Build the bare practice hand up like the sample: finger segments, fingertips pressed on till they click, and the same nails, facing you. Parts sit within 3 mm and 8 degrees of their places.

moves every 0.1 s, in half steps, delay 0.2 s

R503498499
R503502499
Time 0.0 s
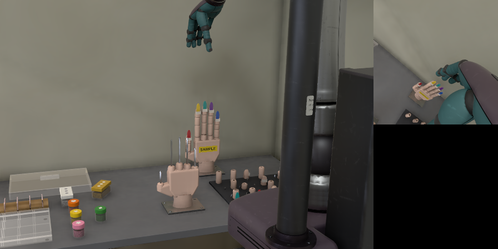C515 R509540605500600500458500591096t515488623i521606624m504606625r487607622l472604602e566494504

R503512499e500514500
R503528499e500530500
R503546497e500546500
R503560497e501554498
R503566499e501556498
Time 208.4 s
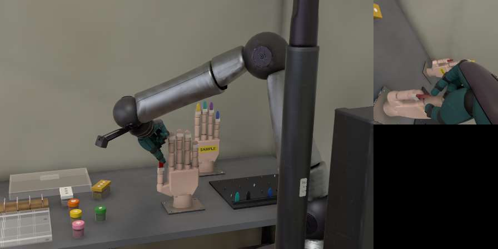C515 R484611576549583525479483596007t515531624i515562626m506544574r490540566l479539560e545534513

R621510427498502499500
R637522450
R645530475499504497500
R649536495
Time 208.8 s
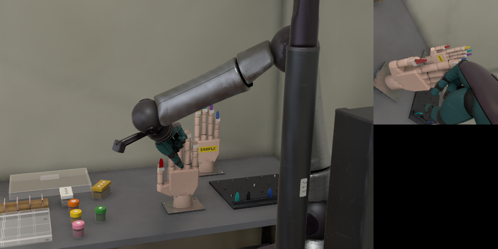C515 R504612563549583525479484596007t515531624i516562626m506544574r490540566l479539560e559530503

R648538512
R645540524499502497500
R643540538
R641540548499502497500
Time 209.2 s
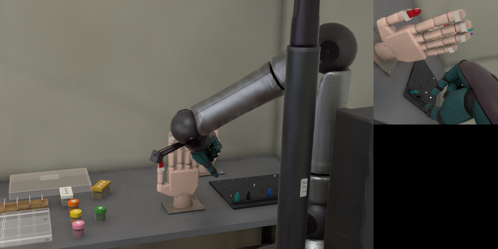C515 R524618564550583524480484597007t515531624i516562626m506544574r490540566l479539560e573529494

R637540557499502497500
R633540564
R627542573
R623540582501502498500
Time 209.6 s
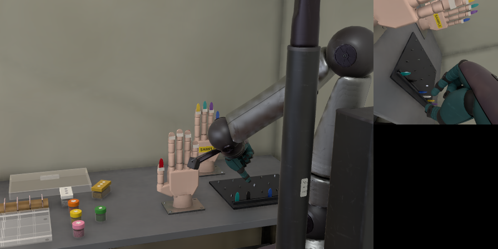C515 R546624572552582523481485597007t515531624i516562626m506544574r490540566l479539560e579530488

R618540588
R612542597
R603542599499500497500
R592542598
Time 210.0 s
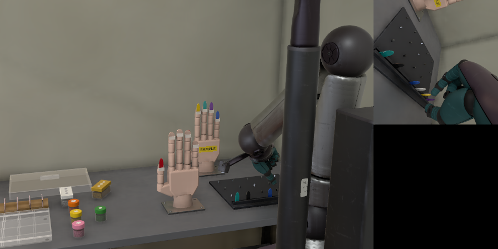C515 R567632588552582523482485597007t515531624i516562626m506544574r490540566l479539560e574529491

R573540586
R552536569
R531528547
hold
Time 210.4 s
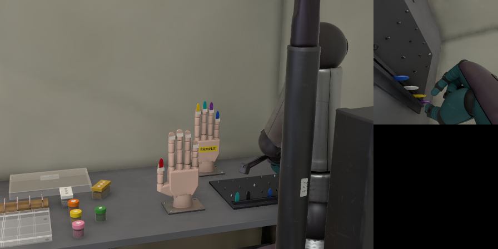C515 R577637600553582522482486597007t515531624i516562626m506544574r490540566l479539560e565529506

hold
hold
hold
hold
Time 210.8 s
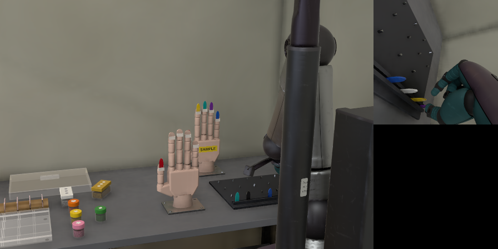C515 R579639603553582522482486597007t515531624i516562626m506544574r490540566l479539560e564530510

hold
hold
R500500500
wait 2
R498502499500502500500
R497506501
R497514501
R499520502
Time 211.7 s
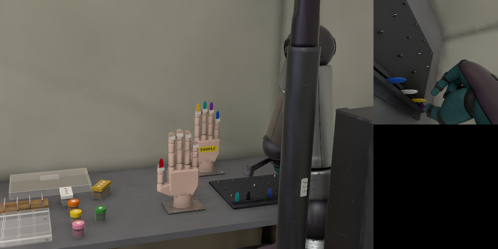C515 R579640603553582522482486597007t515531624i516562626m506544574r490540566l479539560e563530511

R502522501
R503520499501500498500
hold
hold
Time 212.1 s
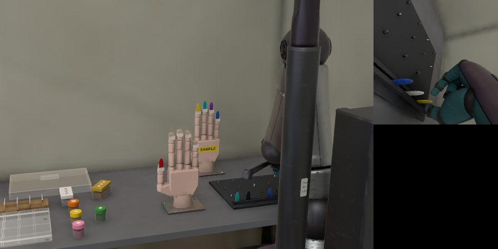C515 R579643603554581522482486597007t515531624i516562626m506544574r490540566l479539560e562531515

hold
hold
Rt500505500i501495500
hold
Ri501494500
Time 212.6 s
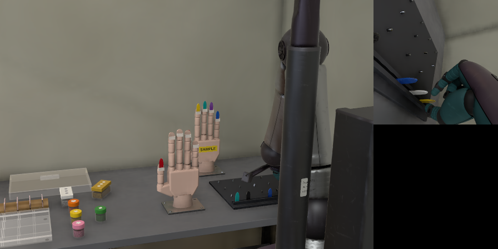C515 R579644603554581522482485597006t515532624i516562626m506544574r490540566l479539560e561531516

Rt500504500i500494500
Rt500504500i500495500
Rt499504500i500494499
R501498498t500504500
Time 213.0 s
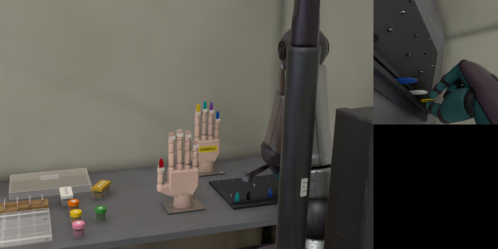C515 R579644603554581522482485597000t515538624i516554626m506544574r490540566l479539560e561531516

R501488498t500502499
R501474498t501507497i501493497m500500498r500500498l500501498
R498452499t501508497i502491497m500500497r500500497l500500497
R492432499l501500497
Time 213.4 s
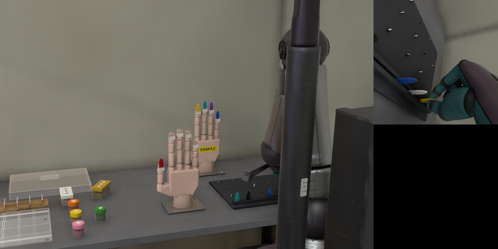C515 R579642603554581522482486597000t515539624i516553626m506544574r490540566l479539559e562531514

R474410495t501508497m500500497r500500497l501500497
R452396489502502501500i501492497m500500497r500500497
R429394483m500500497l500500498
R411398478499504502500m500500497r500500497l500500498
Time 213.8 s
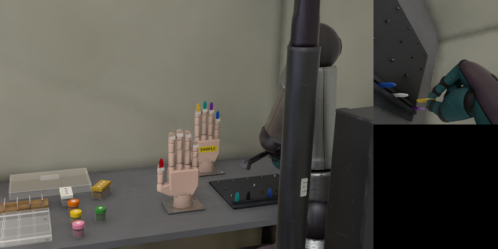C515 R575630603554581522483485597000t515539624i517552626m506544570r490540562l479539555e567529502

R400406475
R392412471m500500497r500501497l500501498
R388418471497502501500
R386420471m500500497l500501498
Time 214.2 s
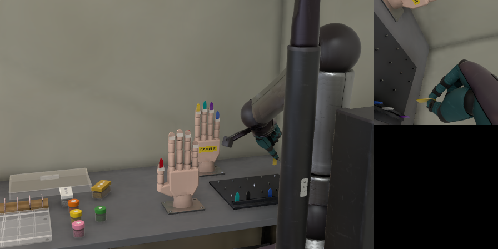C515 R558613599554581522484485598000t515539624i517552625m507544566r490540558l479540553e572529493

R385424472500504500500
R383426472500504500500m500501498r499501499l500501499
R381430473500504500500
R379432472499504502500
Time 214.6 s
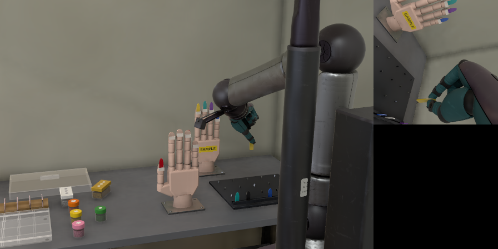C515 R542602595554581521486485598000t515539624i517552625m507544564r490541557l478541552e572529494

R379434472r500502499
R377438471499504502500
R375442470
R375446470
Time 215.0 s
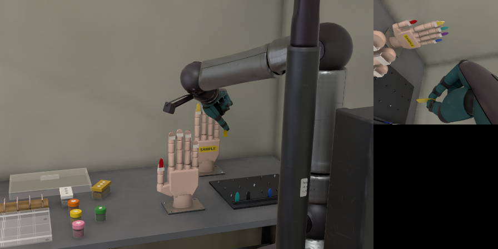C515 R523591591554582519488485598000t515539624i517552625m506545563r490543556l478541551e567529500

R373452469500502500500
R375462470500502500500
R390482472
R411502478500502500500
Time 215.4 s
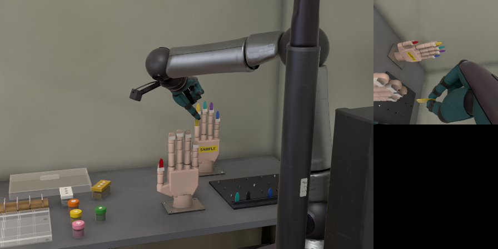C515 R500583586555582519489485598000t515539624i517552625m506545563r490543556l478541551e556530507

R443520485
R471530491
R489524495
hold
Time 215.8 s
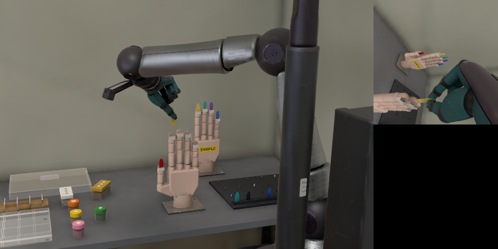C515 R490585584555582518490485598000t515539624i517552625m506545563r490543556l478541551e548533512

Rt502508498
hold
R504500500
hold
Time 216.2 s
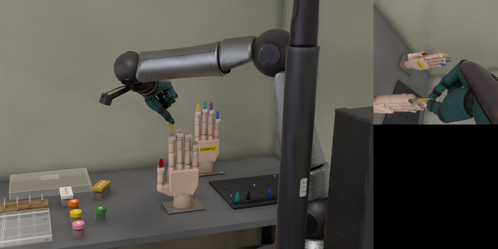C515 R489587583555582518490485598000t516539624i517552625m506545563r490543556l478541551e547533512

R504500500
R506506496504490502500
R508514493505480502500
R508516493507480503500
R505516498
